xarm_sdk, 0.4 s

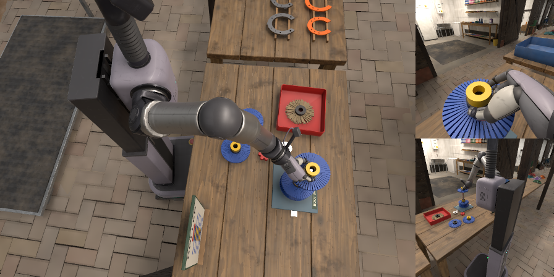R 558 -285 257, 73 14 -67, 18 -98 0, 26, tips 13 13 104, 12 64 105, 5 38 53, -9 36 47. Base. Camera 282 -510 1141, -6 38 -92, 100 -3 -8
arm.set_servo_cartesian([558.1, -284.7, 257.0, 180.0, -48.1, 10.5])
arm.set_gripper_position(273)
arm.move_thumb(12.6, 12.6, 104.3)
arm.move_index(12.3, 64.1, 105.3)
arm.move_middle(5.4, 38.1, 52.5)
arm.move_ring(-8.7, 36.2, 47.2)
base.move(0.0, 0.0, 0.0)

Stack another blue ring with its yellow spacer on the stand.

arm.set_servo_cartesian([557.8, -284.3, 190.8, 180.0, -48.2, 10.5])
arm.set_gripper_position(111)
arm.move_thumb(14.3, 29.3, 101.3)
arm.move_index(14.2, 47.8, 102.3)
arm.move_middle(5.4, 37.4, 53.1)
arm.move_ring(-8.7, 35.5, 47.4)
base.move(0.0, -0.2, 0.0)
